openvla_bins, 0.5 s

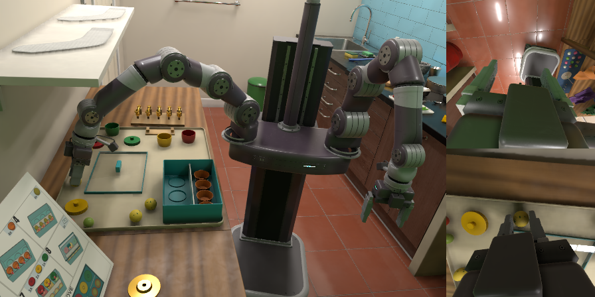R -461 89 1067, -35 86 36, -39 -49 78, 36. L 473 210 1022, -8 86 50, -99 -13 7, 94. Base. Camera 681, 8 -86 -50

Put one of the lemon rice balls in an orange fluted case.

129 128 128 128 128 128 82 128 128 128 128 128 128 255 128 128 128
